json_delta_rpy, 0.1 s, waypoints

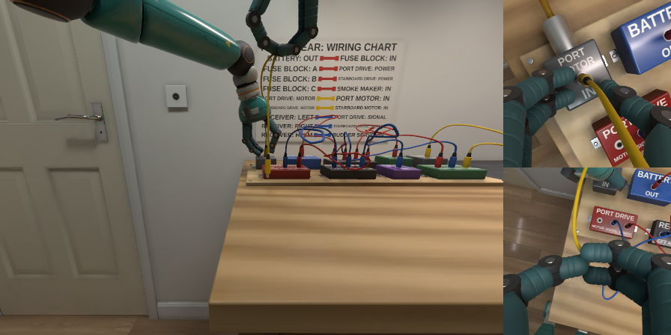R 521 -45 251, 39 14 -91, 27 -96 -3, 0, tips 0 -8 129, 12 3 130, -12 3 130. L 687 -39 69, 24 -29 -93, -47 -87 15, 22, tips 0 20 146, 12 -19 146, -12 -19 146. Base. Head 0 13. Camera 190 0 123, 98 0 -22, 0 -100 0

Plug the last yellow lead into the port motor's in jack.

{"right": {"position": {"x": -0.3, "y": 0.0, "z": 0.3}, "thumb": {"thumb_x": 0.0, "thumb_y": 4.0, "thumb_z": -2.6}, "index": {"index_x": 0.0, "index_y": -2.4, "index_z": -1.2}, "middle": {"middle_x": 0.0, "middle_y": -3.8, "middle_z": -1.5}}, "left": {"position": {"x": -9.6, "y": 4.8, "z": 7.5}, "rotation": {"roll": 0.0, "pitch": -0.7, "yaw": -0.1}, "thumb": {"thumb_x": 0.0, "thumb_y": 0.3, "thumb_z": 0.1}, "index": {"index_x": 0.0, "index_y": -0.8, "index_z": 0.1}, "middle": {"middle_x": 0.0, "middle_y": -0.3, "middle_z": 0.0}}, "base": {"forward": 0.0, "left": -0.4, "turn_left": 0.0}, "head": {"pan": -0.4, "tilt": -0.1}}
